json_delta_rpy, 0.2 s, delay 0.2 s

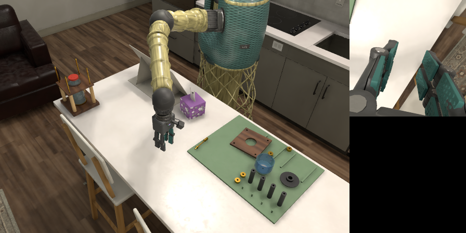R 925 -567 308, 0 0 -100, 71 -71 0, 40. Base. Camera 1794 -638 1250, -73 10 -67, 12 99 1

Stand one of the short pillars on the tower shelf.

{"base": {"forward": 0.0, "left": 0.0, "turn_left": 6.4}}
